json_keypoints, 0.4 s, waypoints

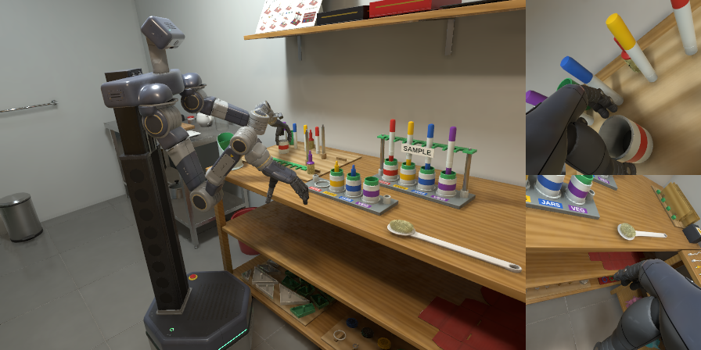R 481 -320 131, 0 0 -100, 100 0 0, 96, tips 15 -12 123, 21 106 124, 4 106 125, -13 107 122, -28 104 102. L 456 562 75, 0 0 -100, -71 -70 0, 72, tips 15 -3 125, 24 -91 125, 6 -90 125, -10 -40 66, -22 -39 60. Base. Camera 520 -1315 602, -10 93 -36, 99 7 -9
{"right": {"points": [481.6, -320.3, 250.6, 423.4, -320.2, 130.8, 539.4, -320.2, 130.5], "thumb": [14.9, -12.0, 123.1], "index": [21.1, 105.6, 124.2], "middle": [3.9, 106.3, 125.3], "ring": [-12.5, 106.7, 121.6], "little": [-28.2, 104.4, 102.2]}, "left": {"points": [455.3, 562.6, 195.5, 422.6, 529.8, 75.6, 488.4, 594.3, 75.4], "thumb": [15.1, -3.3, 124.8], "index": [23.6, -90.6, 125.5], "middle": [5.8, -90.2, 125.4], "ring": [-9.7, -40.2, 65.9], "little": [-21.6, -39.3, 59.7]}, "base": [0.0, 0.0, 0.000]}

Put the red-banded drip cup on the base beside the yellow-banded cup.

{"right": {"points": [481.5, -320.3, 250.7, 423.3, -320.2, 130.8, 539.3, -320.2, 130.6]}, "left": {"points": [455.1, 562.4, 191.7, 426.2, 533.3, 71.8, 484.5, 590.6, 71.7], "thumb": [15.2, -10.3, 124.8], "index": [23.6, -82.6, 125.5], "middle": [6.8, -82.2, 125.4], "ring": [-9.8, -40.2, 65.8], "little": [-21.4, -39.3, 59.8]}}
